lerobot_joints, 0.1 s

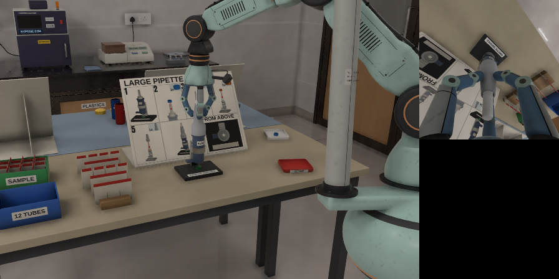R joints -59 35 75 -9 65 -62, 298 500 198, 0 1 -100, -56 83 0, 22, tips 0 -20 146, 15 8 146, -18 11 146. Torso joints 220. Base. Camera -902 531 555, 94 -5 -35, -5 -100 1
{"j1.pos": -58.8, "j2.pos": 34.9, "j3.pos": 75.2, "j4.pos": -9.4, "j5.pos": 64.6, "j6.pos": -61.7, "grip.pos": 16, "thumb_x.pos": 0.0, "thumb_y.pos": -19.5, "thumb_z.pos": 146.2, "index_x.pos": 14.8, "index_y.pos": 8.4, "index_z.pos": 146.1, "middle_x.pos": -18.0, "middle_y.pos": 11.1, "middle_z.pos": 146.2, "t1.pos": 219.9, "forward.pos": 0.0, "left.pos": 0.0, "turn_left.pos": 0.0}

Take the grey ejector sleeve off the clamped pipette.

{"j1.pos": -58.9, "j2.pos": 34.4, "j3.pos": 74.5, "j4.pos": -9.3, "j5.pos": 65.7, "j6.pos": -61.9, "grip.pos": 5, "thumb_x.pos": 0.0, "thumb_y.pos": 7.8, "thumb_z.pos": 129.8, "index_x.pos": -16.2, "index_y.pos": -9.0, "index_z.pos": 122.1, "middle_x.pos": 15.0, "middle_y.pos": -8.3, "middle_z.pos": 122.2, "t1.pos": 220.0, "forward.pos": -0.1, "left.pos": 0.1, "turn_left.pos": 0.0}
